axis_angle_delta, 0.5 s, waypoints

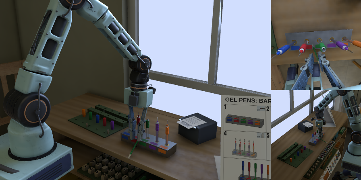R 383 -161 68, -13 -2 -99, 13 -99 0, 18. Camera -509 -759 644, 78 52 -34, 56 -83 -1

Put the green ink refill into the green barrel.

position: -0.1 0.0 -2.5; rotation: -0.02 -0.03 -1.00 0.5
